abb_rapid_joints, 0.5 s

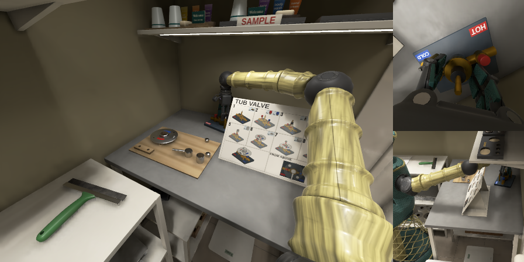R joints 132 55 35 71 117 82 -64, 803 -642 77, 0 0 -100, 92 -38 0, 63. Torso joints 464. Base. Head -30 31. Camera 128 -47 495, 74 -43 -52, -51 -86 0
MoveAbsJ [132.2,54.9,35.5,71.2,117.4,81.7,-64.4], vmax, fine, tool0;
g_MoveTo 62.8;
Set_torso [463.5];
Set_base [0.0,0.0,0.0];
Set_head [-30.4,31.0];

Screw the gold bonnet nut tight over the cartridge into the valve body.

MoveAbsJ [132.1,54.8,35.5,71.0,117.5,81.7,-64.7], vmax, fine, tool0;
g_MoveTo 55.8;
Set_base [0.1,0.0,0.0];
